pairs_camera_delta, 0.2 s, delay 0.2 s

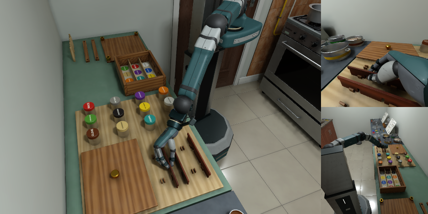R 31 218 816, 22 98 4, -95 22 -24, 2, tips 15 37 125, 24 54 125, 6 54 126. Base. Camera 767, 1 -72 -70

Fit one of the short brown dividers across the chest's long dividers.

position x=+0 y=-20 z=-19 rotation rx=+0.0 ry=+0.0 rz=+0.1 grip=-1 thumb thumb_x=+0 thumb_y=+7 thumb_z=-2 index index_x=+0 index_y=-1 index_z=+0 middle middle_x=+0 middle_y=+0 middle_z=-1 | base forward=+0 left=+0 turn_left=+0.0
